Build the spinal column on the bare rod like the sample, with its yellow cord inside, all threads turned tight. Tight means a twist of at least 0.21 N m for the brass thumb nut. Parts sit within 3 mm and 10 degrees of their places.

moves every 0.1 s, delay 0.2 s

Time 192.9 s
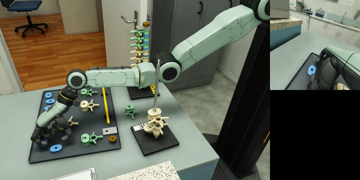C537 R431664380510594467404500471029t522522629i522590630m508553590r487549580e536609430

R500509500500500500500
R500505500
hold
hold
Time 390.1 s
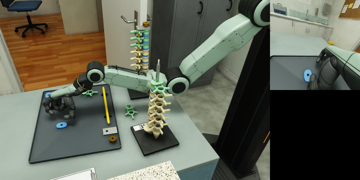C537 R426662415483592465403491524029t522523629i522590630m508552589r486549580e549630441

R501499500502486497500
R502499500502485496500
R501499500501487497500
R500499501500491498500
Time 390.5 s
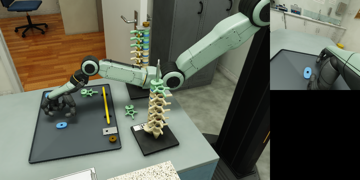C537 R427661414496594465400497502029t522523629i522590630m508552589r486549580e543624443

R501500500500494498500
hold
hold
hold
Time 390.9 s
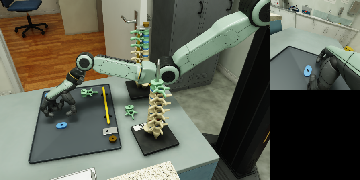C537 R427661415504594466401500488029t522523629i522590630m508552589r486549580e540621445

R501505493500497501500
R502511486500494501500
R503515486500494501500
R502515490500495501500
